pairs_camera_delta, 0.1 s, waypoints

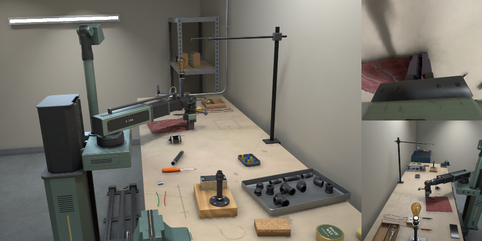R 65 47 2179, 3 95 30, 24 28 -93, 7. Base. Camera 705, -3 -95 -30

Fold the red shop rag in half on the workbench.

position x=+2 y=-4 z=+1 rotation rx=+0.0 ry=-0.3 rz=+0.0 grip=-1 | base forward=+0 left=+0 turn_left=+0.0
